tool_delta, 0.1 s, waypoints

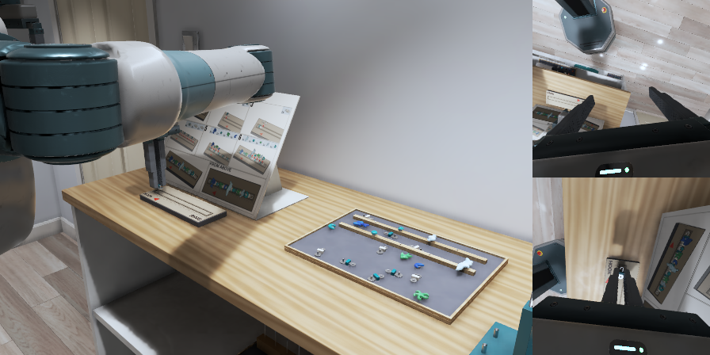R -277 410 1102, 1 100 0, 70 -1 71, 12. L -557 154 1053, 0 100 0, -94 0 34, 128. Base. Camera 456, 0 34 94, 100 1 0

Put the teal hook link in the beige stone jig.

R498501501500500499488 L500500500500500500500 B500501500
